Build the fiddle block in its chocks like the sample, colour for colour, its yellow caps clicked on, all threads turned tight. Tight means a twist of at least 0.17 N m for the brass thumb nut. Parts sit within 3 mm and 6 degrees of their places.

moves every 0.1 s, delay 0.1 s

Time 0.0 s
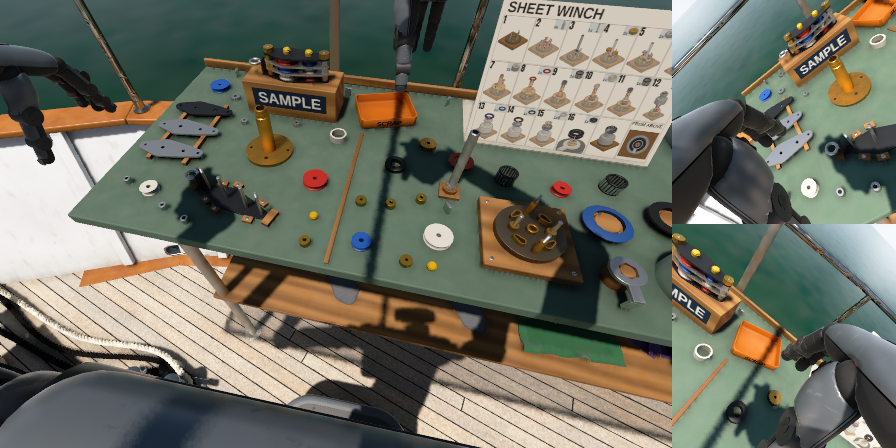C554 R525556366500600500519500598096t517487622i529606624m506607625r482607621e592527292 L406567340500600501482501402096t517513622i529394623m506393625r482393621e377576252 E510554

hold
R500498500 L500497500
R500492500e500492500 L500492500e500492500
R500483500e500483500 L500484500e500484499
R500476499e500478500 L500477499e500478500
R500473499e499476500 L500472499e499476503
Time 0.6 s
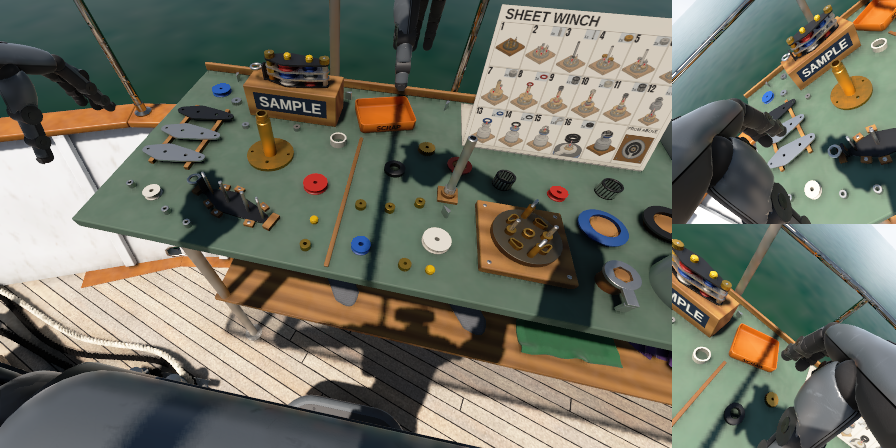C554 R525555366500600500519500598096t517487622i529606624m506607625r482607621e592528292 L406566340500600501482501402096t517513622i529394623m506393625r482393621e377577252 E510554

R500475500e499477500 L500475500e499477502
R500479500e500480500 L500480500e500480500
R500482500e501481500 L500482500e500481499
R500481500e500480500 L501481500e500480500
R501481500e500481500 L501480500e500480500
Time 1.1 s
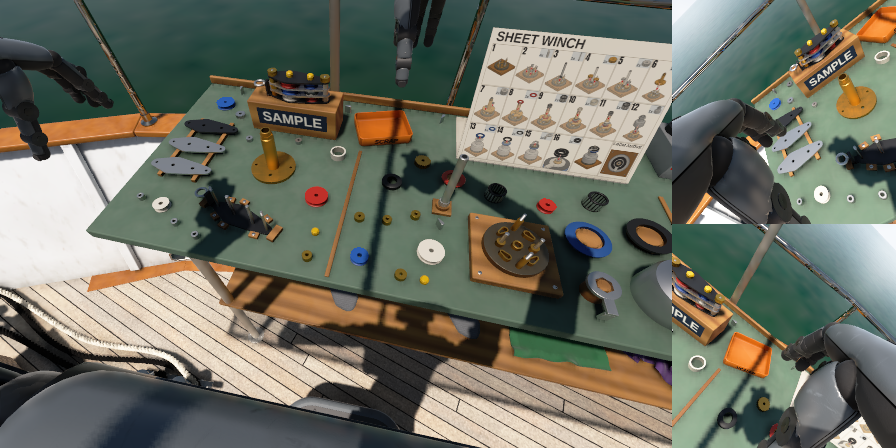C554 R525554366500600500519500598096t517487622i529606624m506607625r482607621e591526292 L406565340500600501482501402096t517513622i529394623m506393625r482393621e377575253 E510554

R501480500e500480500 L500480499e500480500
R500484499e501482500 L500484500e501483498
R500491500e501487500 L500491500e501488497
R500497500
hold
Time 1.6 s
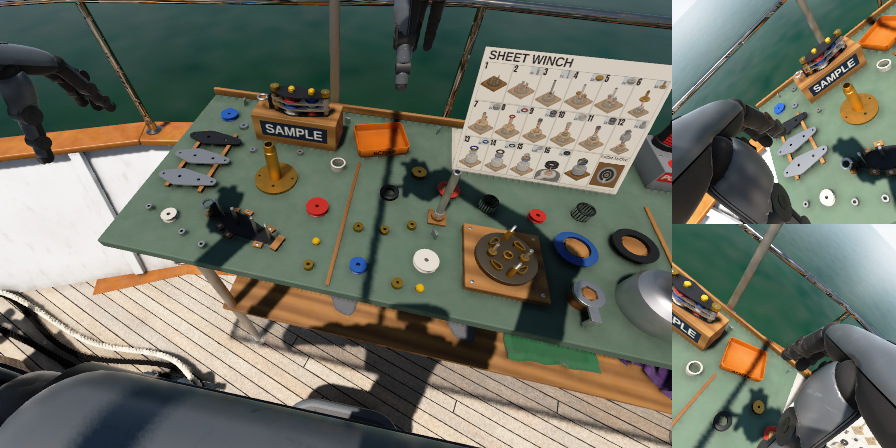C554 R525556366500600500519500598096t517487622i529606623m506607625r482607621e592527292 L406567340500600500482501402096t517513622i529394623m506393625r482393621e377576253 E510554

hold
hold
hold
B500500502
B500500509
R500500500 B500500519
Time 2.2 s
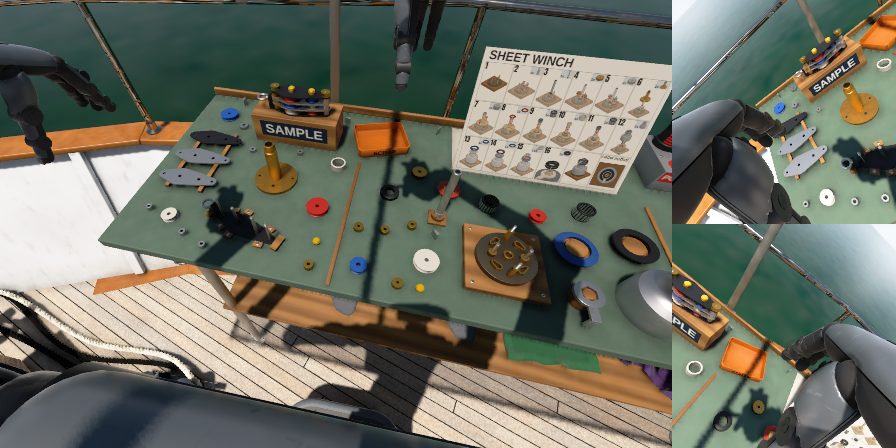C554 R525555366500600500519500598096t517487622i529606623m506607625r482607621e592527292 L406566340500600501482501402096t517513622i529394623m506393625r482393621e377576253 E510554

B500500530
R497500500 L498500499 B500500538
B500500546
B500500553
L499500499 B500500560
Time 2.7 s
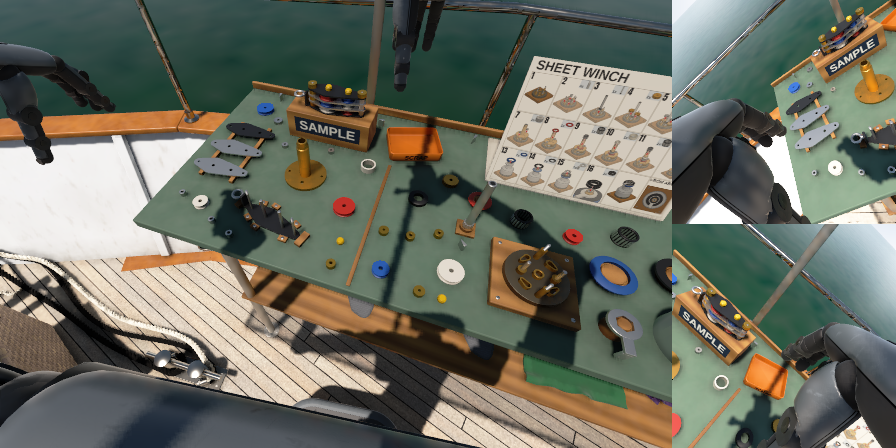C554 R524555366500600500519500598096t517487622i529606624m506607625r482607621e593527290 L406566340500600501482501402096t517513622i529394623m506393625r482393621e378576255 E510554

B500500566
R499499499 B500500571
B500500576
B500500580
R499500500 L499499499 B500500583
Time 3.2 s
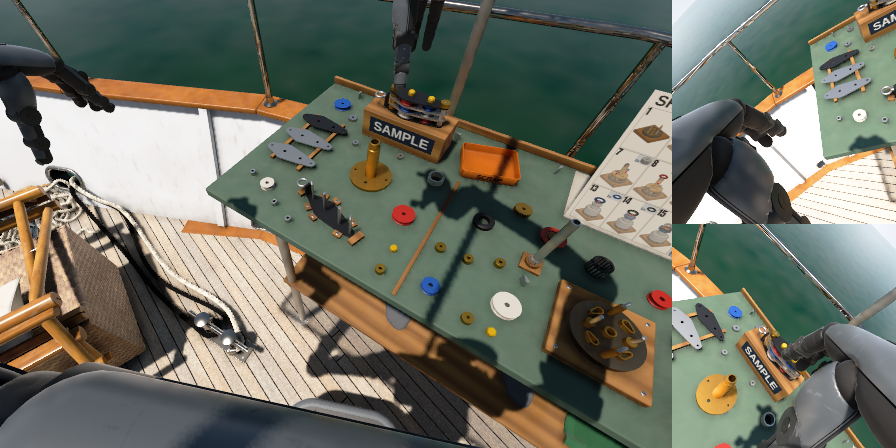C554 R524555366500600500519500598096t517487622i529606623m506607625r482607621e593527289 L405567340500600500482501402096t517513622i529394623m506393625r482393621e378576256 E510554

B500500583
B500500584
B500500583
B500500581
B500500578
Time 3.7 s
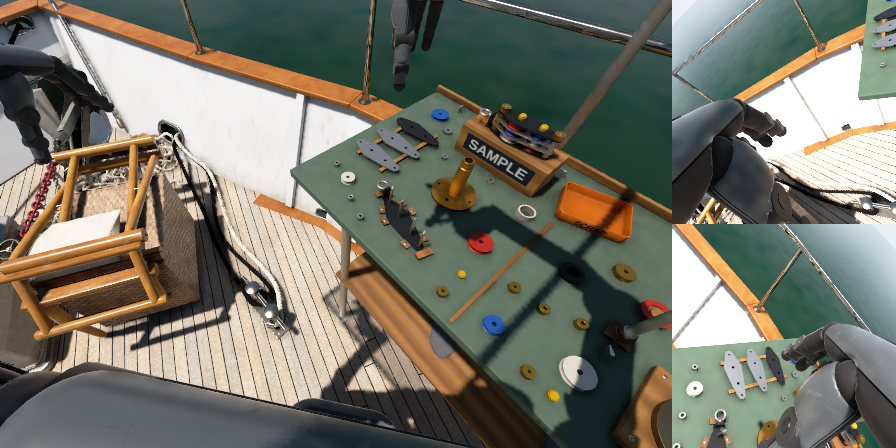C554 R524555366500600500519500598096t517487622i529606623m506607625r482607621e593527289 L405566339501600501482501402096t517513622i529394623m506393625r482393621e378576256 E510554

B500500575
B500500571
B500500564
L501500500 B500500557
B500500549
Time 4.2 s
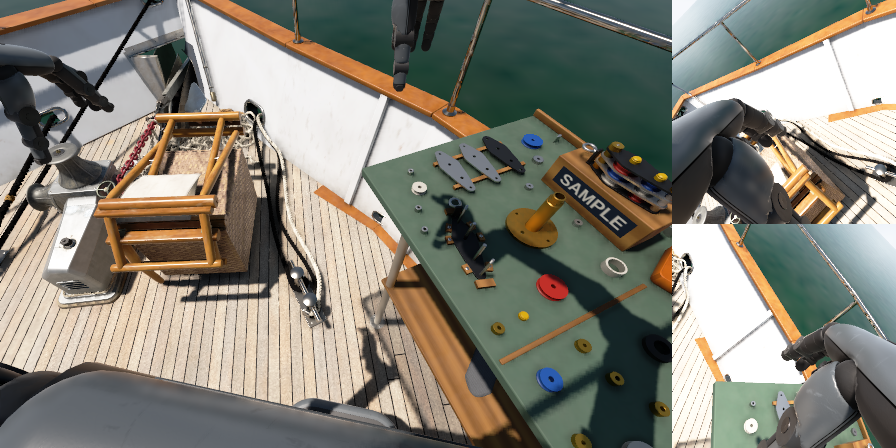C554 R524555366500600500519500598096t517487622i529606623m506607625r482607621e593527290 L405566339501600501482501402096t517513622i529394623m506393625r482393621e378576255 E510554

R502500499 B500500541
L502499500 B500500532
R502500500 B500500524
B500500515
R502500500 L502500501 B501500506
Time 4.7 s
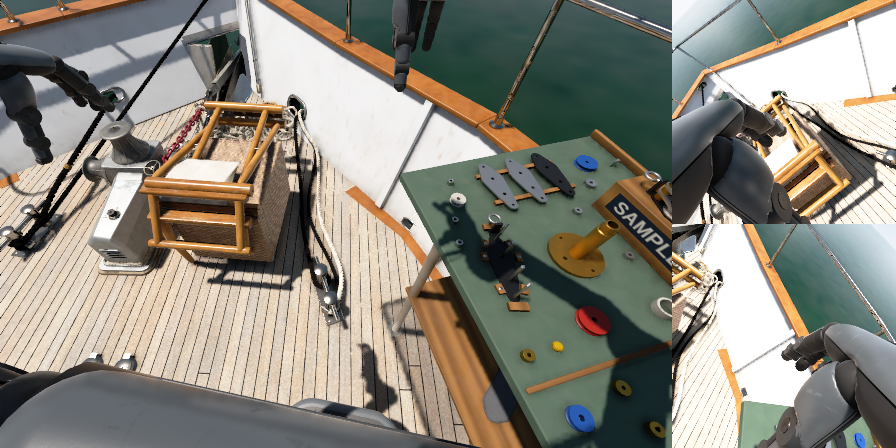C554 R524555366500600500519500598096t517487622i529606623m506607625r482607621e592527292 L406566340501600501482501402096t517513622i529394623m506393625r482393621e377576252 E510554

B508500501
B520500499
B534500500
B546500500
B555500500
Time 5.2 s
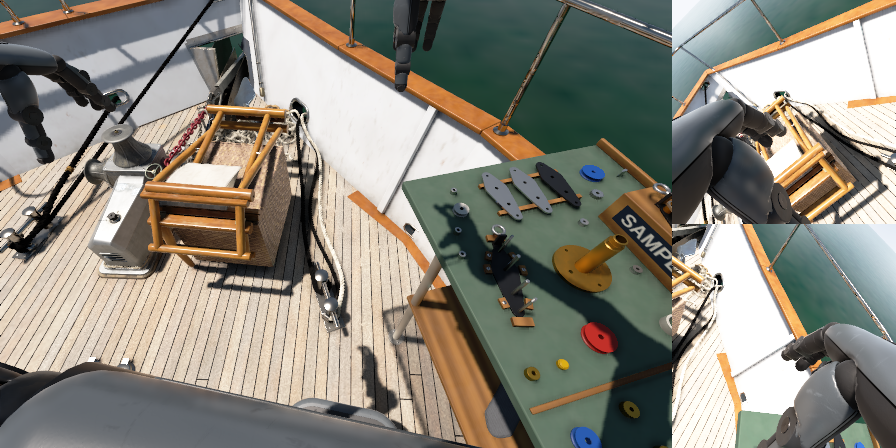C554 R525555366500600501519499598096t517487622i529606623m506607625r482607621e591527291 L406566340500600501482501402096t517513622i529394623m506393625r482393621e377576252 E510554

B559500500
B559500500
B555500500
B547500500
B537500501
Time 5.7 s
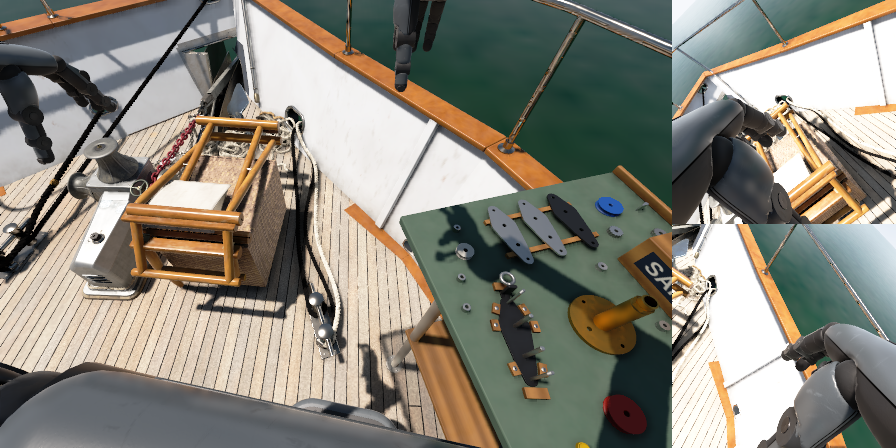C554 R525556366500600500519500598096t517487622i529606623m506607625r482607621e591527289 L406567340500600500482500402096t517513622i529394623m506393625r482393621e377576249 E510554

R500498497 B523500501
B509500500
B501500494
B499500484
B499500472
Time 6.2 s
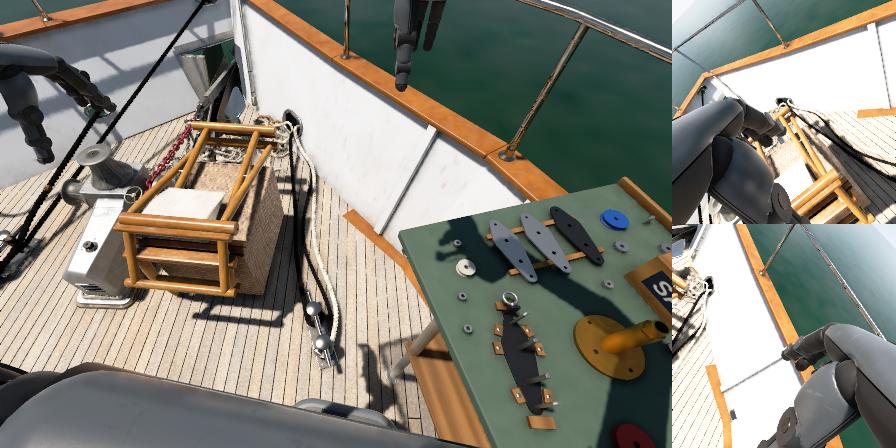C554 R525555366500600500519500598096t517487622i529606623m506607625r482607621e592527293 L406566340501600501482501402096t517513622i529394623m506393625r482393621e377576252 E510554

B500500461
L503501504 B500500452
R503501501 B500500444
B500500437
L501498498 B500500431
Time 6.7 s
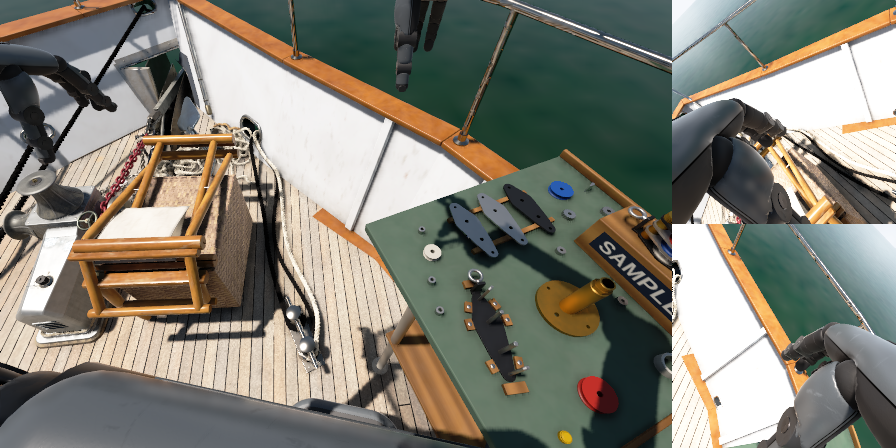C554 R525556366500600500519500598096t517487622i529606623m506607625r482607621e590527293 L406567340501600500482500402096t517513622i529394623m506393625r482393621e377576249 E510554

R501499499 B500500426
B500500421
B500500418
B500500417
B500500419
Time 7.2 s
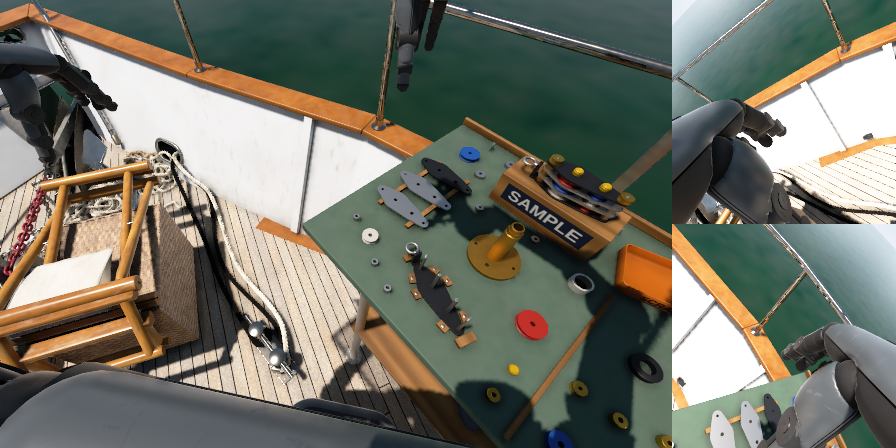C554 R525555366500600500519500598096t517487622i529606623m506607625r482607621e590527294 L406567340501600500482500402096t517513622i529394623m506393625r482393621e376576249 E510554

B500500420
B500500424
B500500429
B500500436
B500500442
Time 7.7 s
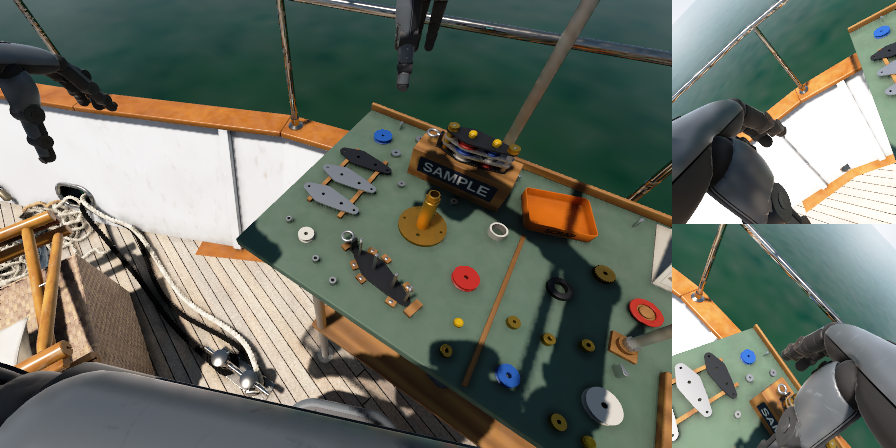C554 R525555366500600500519500598096t517487622i529606623m506607625r482607621e590527294 L406566340500600500482500402096t517513622i529394623m506393625r482393621e376576250 E510554

B500500451
R499500499 L499500499 B500500460
R498500500 B500500470
L498500499 B500500481
B500500492
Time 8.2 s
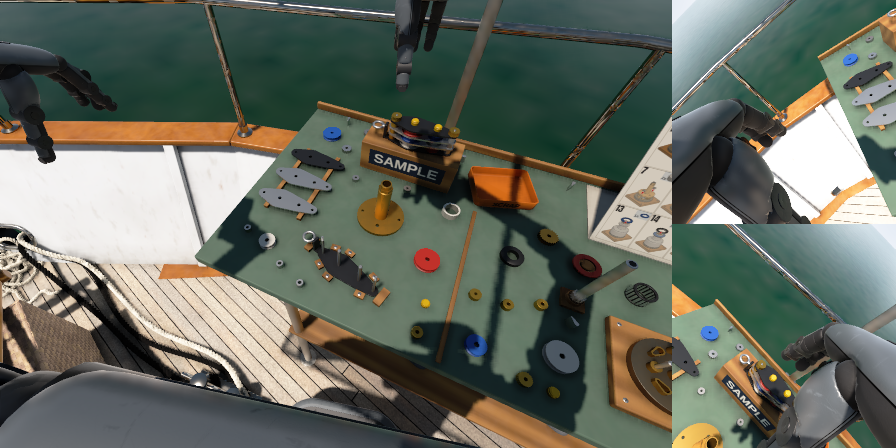C554 R525555366500600500519500598096t517487622i529606623m506607625r482607621e592527292 L406566340500600500482501402096t517513622i529394623m506393625r482393621e377576253 E510554

R498499500 L498500499
hold
hold
hold
hold
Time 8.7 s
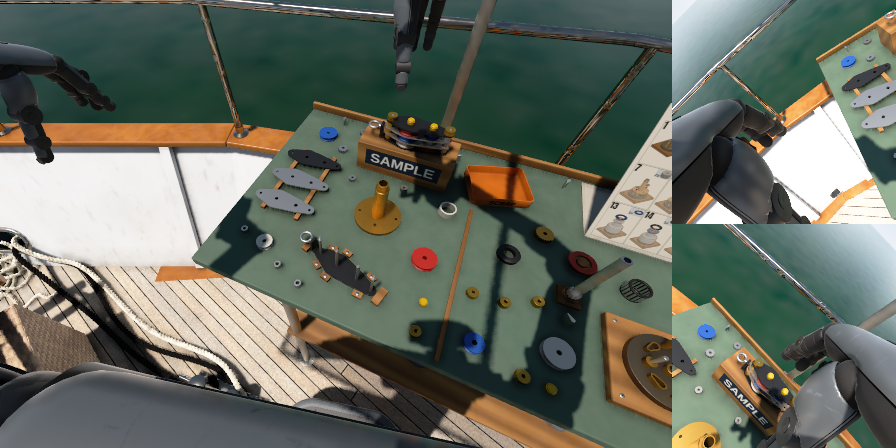C554 R525555366500600500519500598096t517487622i529606623m506607625r482607621e592527292 L406566340500600501482501402096t517513622i529394623m506393625r482393621e377576253 E510554

E495500
E474500
E447499
E426499
E426499
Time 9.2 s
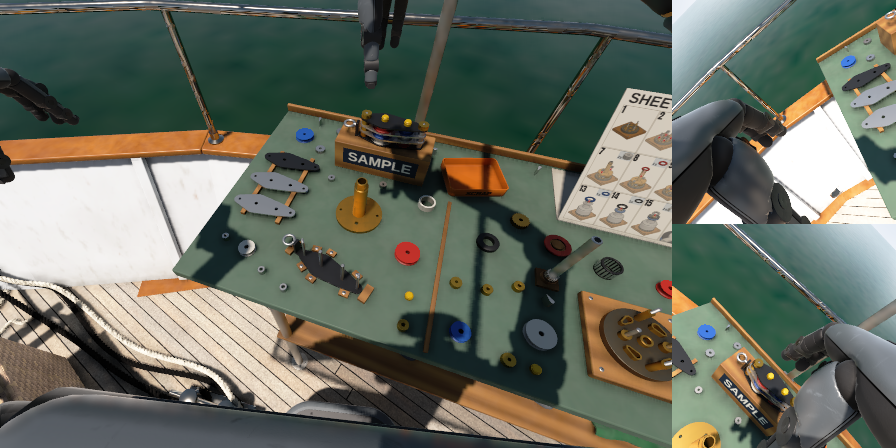C554 R508555368500600500506500600096t517487622i529606623m506607625r482607621e583527303 L393566327500600501495501400096t517513622i529394623m506393625r482393621e376576237 E503554

E447499
hold
hold
hold
hold
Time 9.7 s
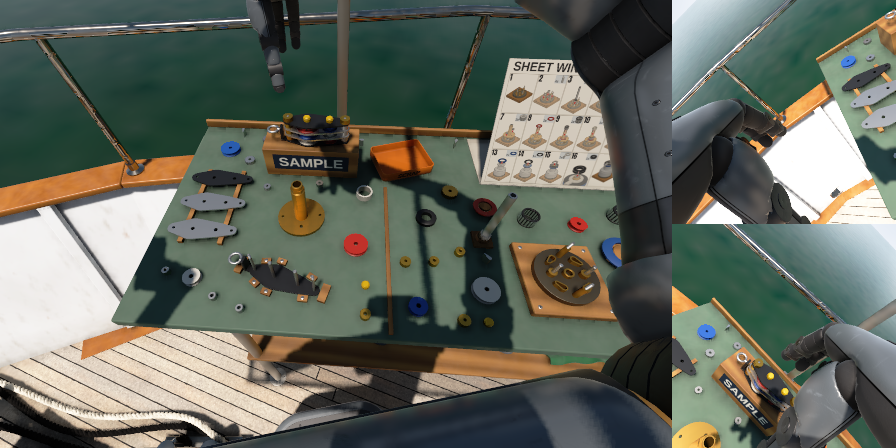C554 R477555366500600500483500599096t517487622i529606623m506607625r482607621e565527320 L374567301500600501517501402096t517513622i529394623m506393625r482393621e378576209 E490554

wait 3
Rr500499500
Rr502482501
Rr504452490
Rr505439462
Rr503458451
hold
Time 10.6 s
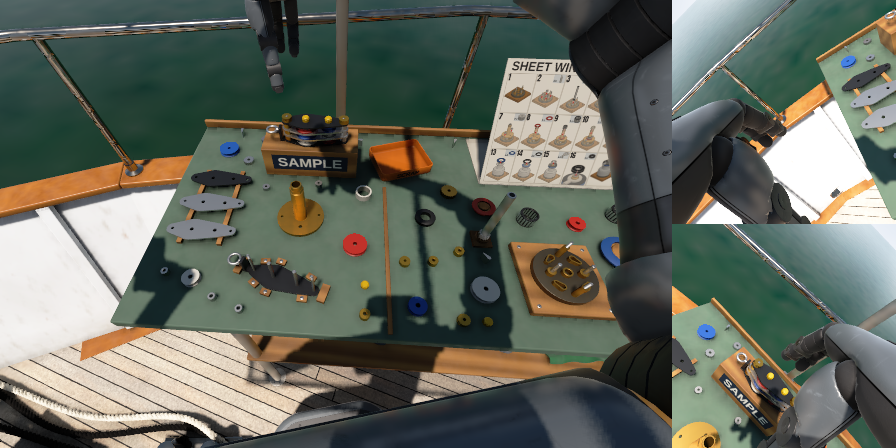C554 R476555366500600500483500599096t517487622i529606623m506607625r487542586e565527320 L374567301500600501518501402096t517513622i529394623m506393625r482393621e378576209 E490554

Rr500498482
Rr500500492
Rr500500495
Lr500501500
Lr502518501
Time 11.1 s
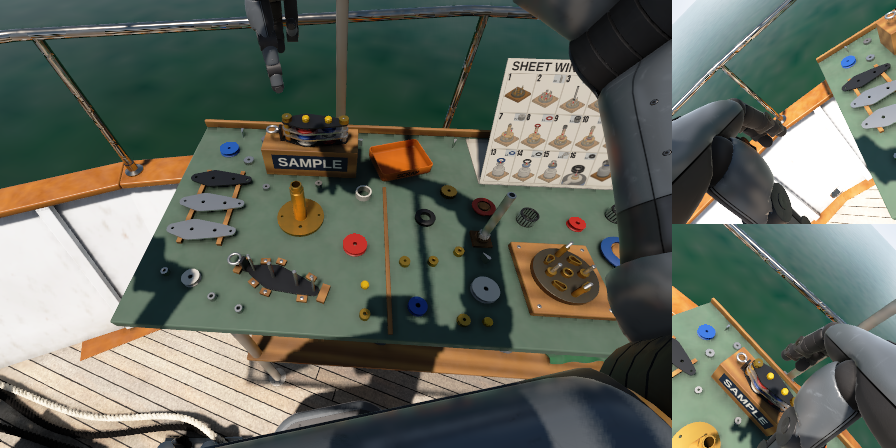C554 R476555366500600500483500599096t517487622i529606623m506607625r487541567e565527320 L374567301500600501518501402096t517513622i529394623m506393625r482393621e378576209 E490554

Lr504547491
Lr505561462
Lr503543447
hold
hold
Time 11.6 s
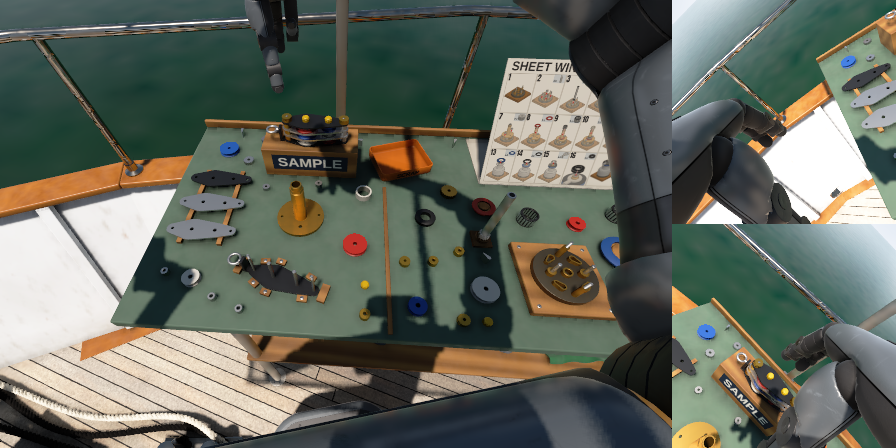C554 R476555366500600500483500599096t517487622i529606623m506607625r487541567e565527320 L374567301500600501518501402096t517513622i529394623m506393625r487460576e378576209 E490554

Lr500500495
R501500500t500502501i500498501m500498500
R507505498500503500500t500507502i499493501m500492500
R516511496500507500500t500511502i499489501m500488500
R527518495500512500500t500510501i499488500m500488500
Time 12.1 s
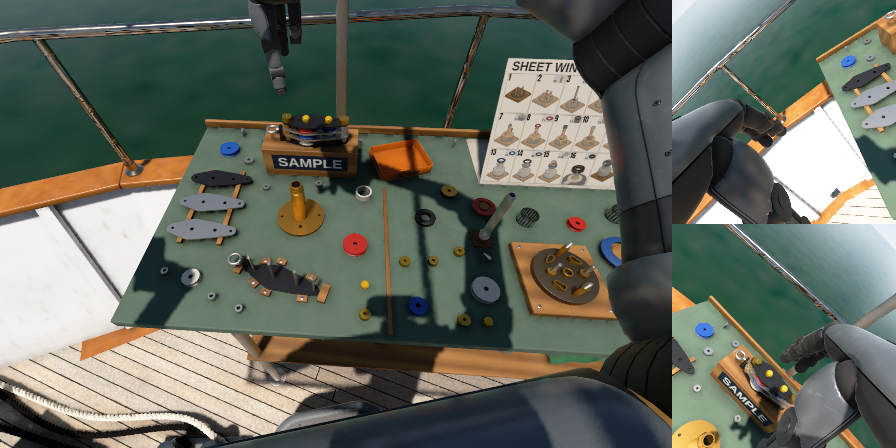C554 R479557366500600500486500599093t517491623i528600625m506602625r487541567e566527320 L374567301500600501518501402096t517513622i529394623m506393625r487460567e378576209 E490554

R536523493500515500500t500512500i499489500m500488500
R541526492500517500500t500503500i500499500m500499500
R542528491500518500500t500514500i500494500m500493499r500500498
R542529490499519500500t500503500i500498500m500497500r500499500
R541529489499519499500t500508500i500495500m500495500r500500499
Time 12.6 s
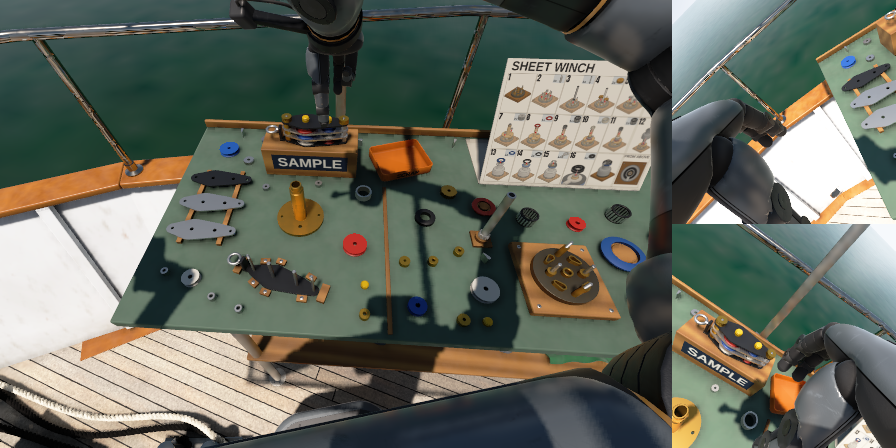C554 R498570362500600501516499599064t517508624i527588625m506588624r487540566e579530316 L374566301500600501518501402096t517513622i529394623m506393625r487460567e378576209 E490554

R541529488500519499500t500497499i500501500m500500501r500500501
R541529487500519500500i500501500m500501500
R541530486499518500500
R540530486499518499500
R540530485499519499500
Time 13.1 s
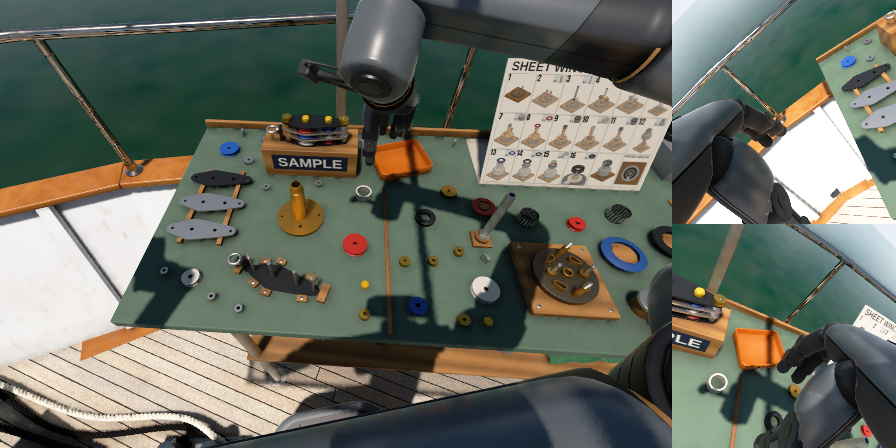C554 R522588354500600500552500586065t517506623i527587625m506588624r487540567e595535308 L374566301500600501518501402096t517513622i529394623m506393625r487460567e378576209 E490554

R539530484500519500500
R537530482500519500500
R537530480499519499500
R537530479499518499500
R536530478500518500500
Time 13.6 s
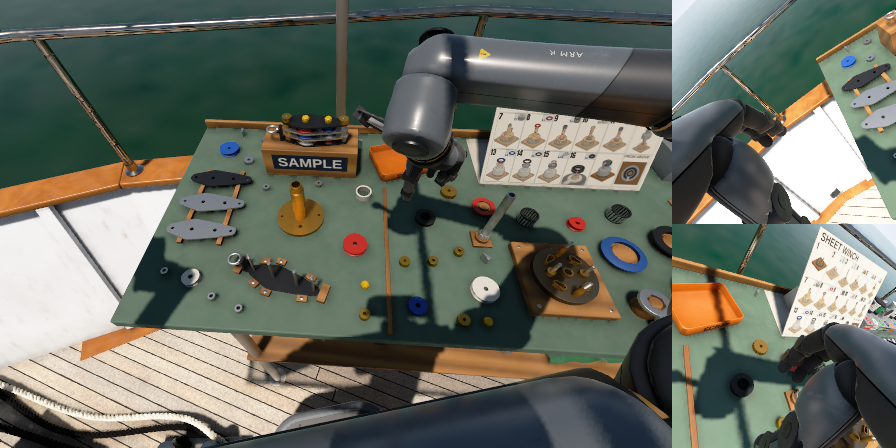C554 R541602345500600500576500565065t517506623i527587625m506588624r487540567e603538301 L374566301500600501518501402096t517513622i529394623m506393625r487460567e378576209 E490554

R536530477500519500500
R536529476500519500500
R534528475500518500500
R534528474499519500500
R534527473499519500500
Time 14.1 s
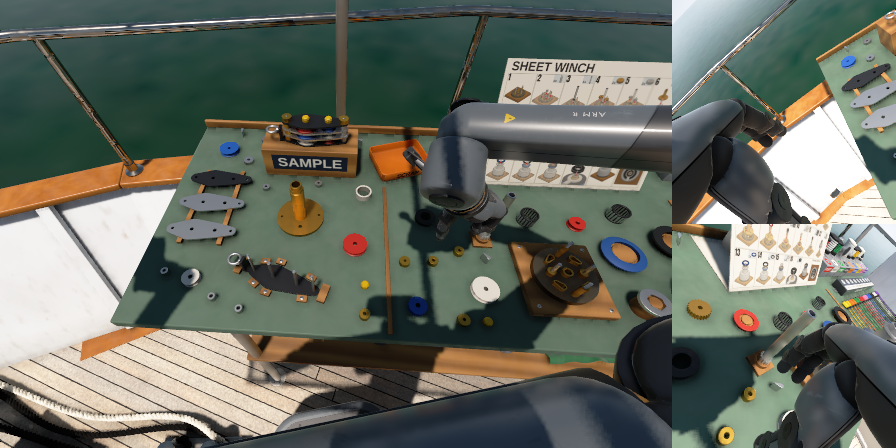C554 R560618332499600501594500535065t517506623i527587625m506588624r487540567e611540291 L374566301500600501518501402096t517513622i529394623m506393625r487460567e378576209 E490554

R533527473499518500500
R531528474500517499500
R528529476500516499500
R520527484500511500500
R511522492500506500500
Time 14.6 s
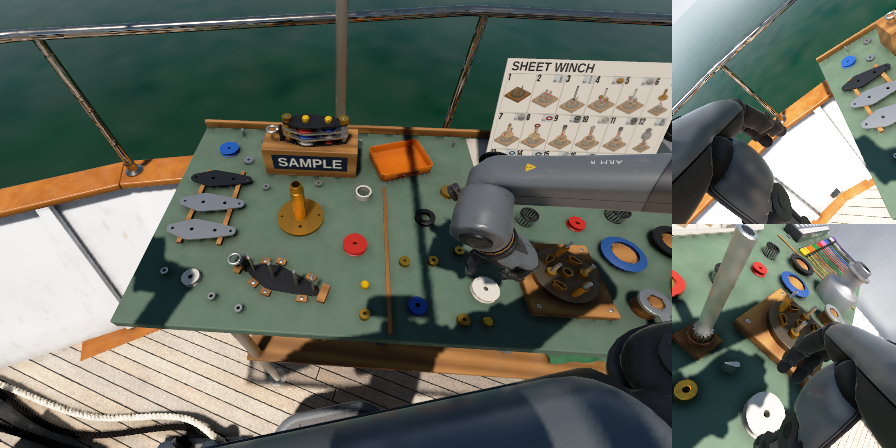C554 R576633319500600500600500504065t517506623i527587625m506588624r487540567e616541283 L374566301500600501518501402096t517513622i529394623m506393625r487460567e378576209 E490554

R503513497
hold
hold
hold
hold
R500502500
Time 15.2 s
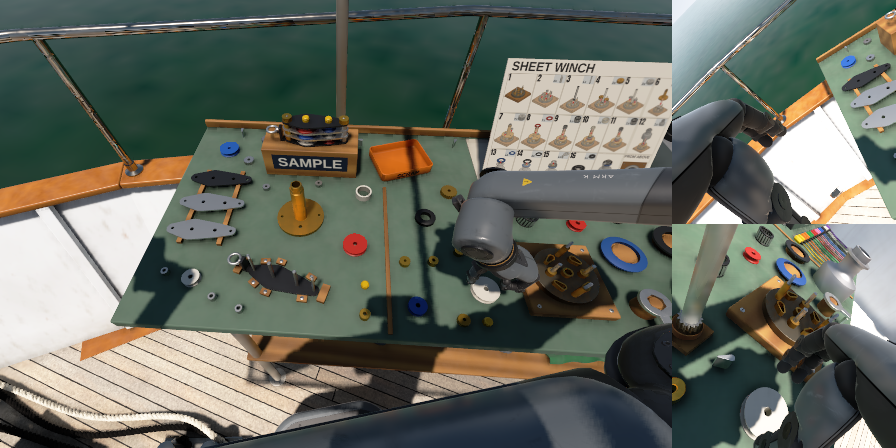C554 R578638317500600500600500501065t517506623i527587625m506588624r487540567e617543283 L374567301500600501518501402096t517513622i529394623m506393625r487460567e378576209 E490554

R500504499
R500505499
R500505499
R500505499499501500500
R500505499
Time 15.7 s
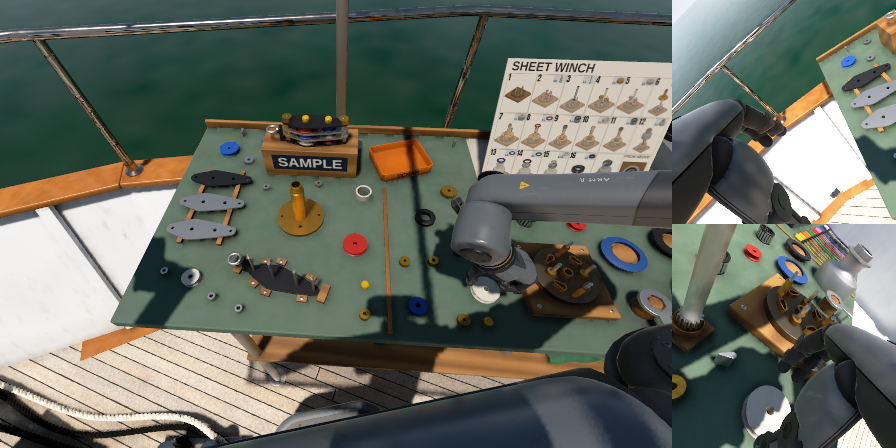C554 R578640317500600500600500501065t517506623i527587625m506588624r487540567e616544283 L374567301500600501518501402096t517513622i529394623m506393625r487460567e378576209 E490554

R500505499500500500500
R500505499
R500505500
R500505500
R500506500
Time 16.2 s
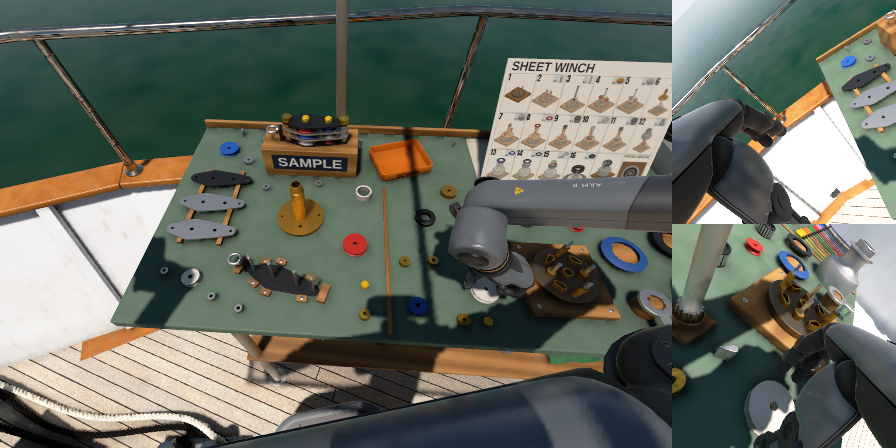C554 R578642317500600500600500501065t517506623i527587625m506588624r487540567e616546284 L374566301500600501518501402096t517513622i529394623m506393625r487460567e378576209 E490554

R499506500
R499505500
R500505500
R501505500
R500505500
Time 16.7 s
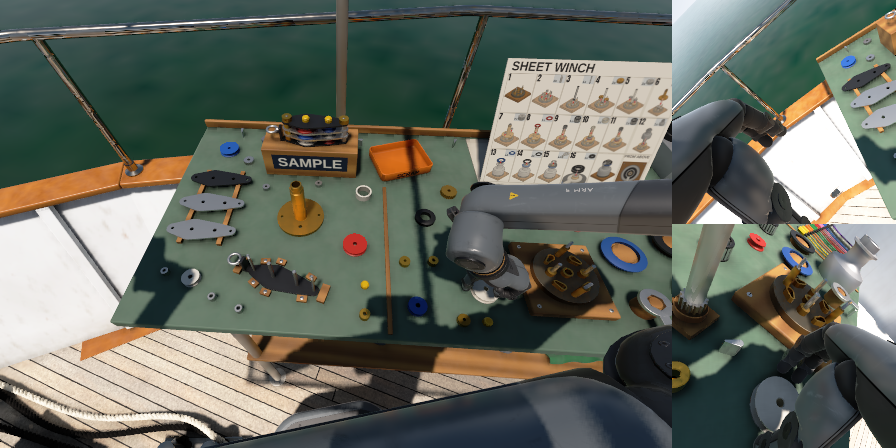C554 R578645317500600500600500501065t517506623i527587625m506588624r487540567e616548285 L374566301500600501518501402096t517513622i529394623m506393625r487460567e378576209 E490554

R500505500
R500505500
R500500500
hold
hold
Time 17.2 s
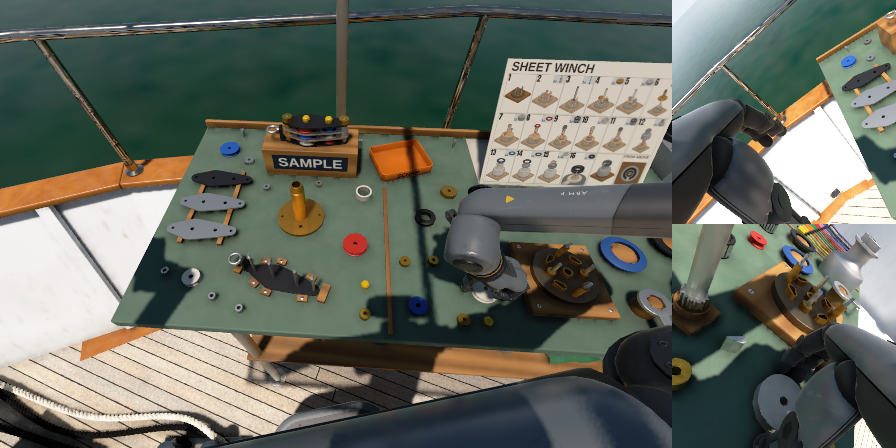C553 R578647317501600500600499501065t517506623i527588625m506588624r487540567e615549286 L374567301500600501518501402096t517513622i529394623m506393625r487460567e378576209 E490554

hold
hold
hold
R500499500
Rt500504501i500498500m500497501
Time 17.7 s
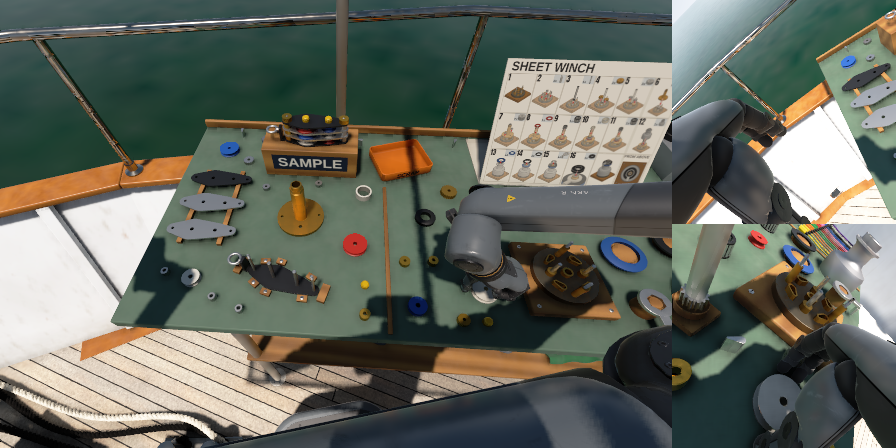C554 R578647317500600500600500501065t517506623i527588625m506588624r487540567e615549285 L374567301500600501518501402096t517513622i529394623m506393625r487460567e378576209 E490554

Rt500507500i500495500m500495500
Rt500506500m500495500
Rt500504500i500495500m500495500
Rt500504500i500495500m500495500
Ri500495500m500495500
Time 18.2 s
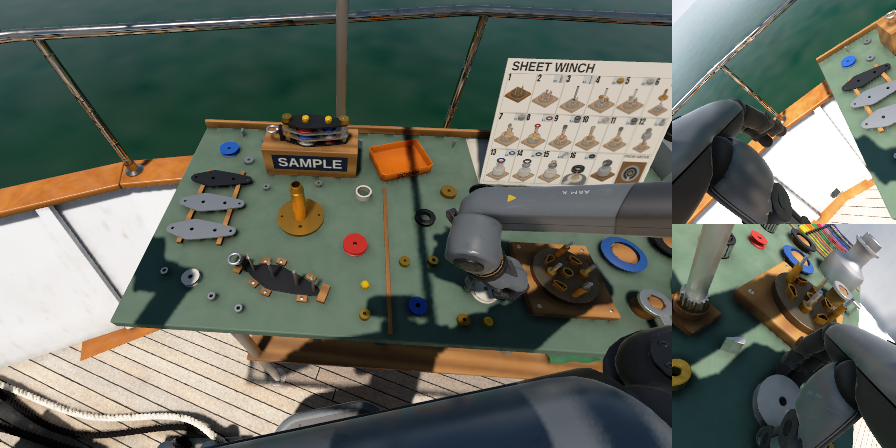C554 R578646317500600500600500501051t517513624i527581625m506581625r487540567e615548285 L374566301500600501518501402096t517513622i529394623m506393625r487460567e378576209 E490554

Rt500499500i500495500m500500499
Rt500502500i500499500m500499500
Rt500510499i500497499m500495499r500500498
Rt501518498i500494499m500492499r500500497
R500498500t501519497i499492499m500491498r500500497
R500491500t501519497i499490499m500489498r500500497
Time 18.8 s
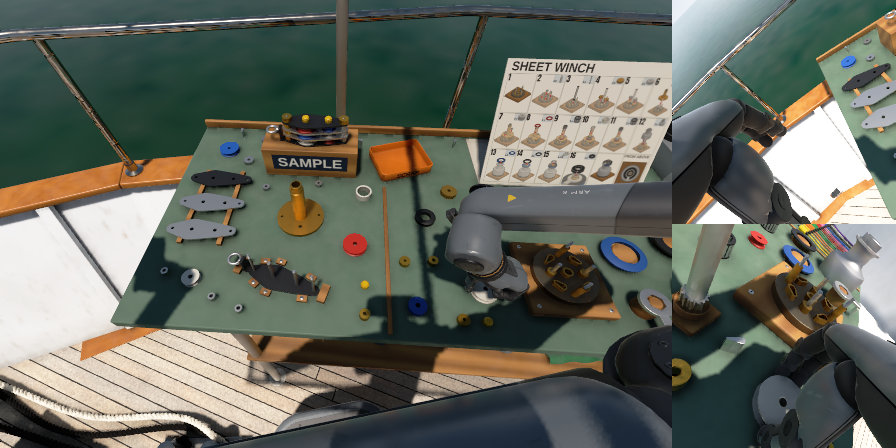C554 R578646317500600500600500501048t517514623i526578624m506580625r487540565e615548285 L374566301500600501518501402096t517513622i529394623m506393625r487460567e378576209 E490554

R499483500r500500497
R494473504500498500500r500500497
R486469509500495500500t502519497r500500497
R472477517500491500500
R459490524500487500500r500501497
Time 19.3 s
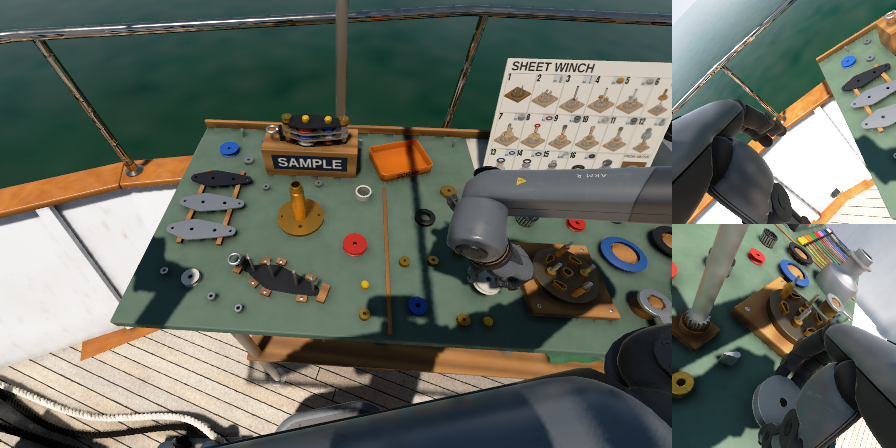C554 R575636319500600500600500504047t516515623i526578625m506579625r487540560e616544284 L374566301500600501518501402096t517513622i529394623m506393625r487460567e378576209 E490554

R452496527500485500500
R451495526500485500500
R450494522500484500500r500501499
R450493519500484500500
R449492516500484500500
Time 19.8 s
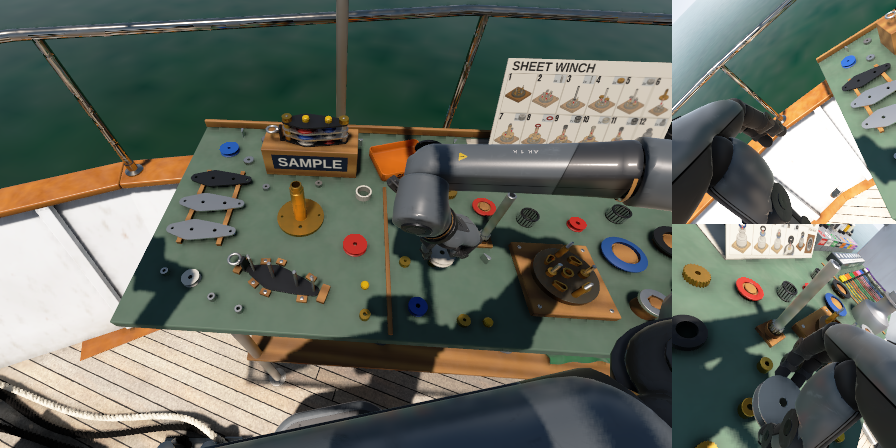C554 R551632331500600500595500531047t517515623i526578625m506579625r487542557e604553300 L374567301500600501518501402096t517513622i529394623m506393625r487460567e378576208 E490554

R448492514501484500500e467506527
R448492511501483500500e463495527
R447491508500483501500e461490525
R446491503500483501500e458486523
R446491498500484500500
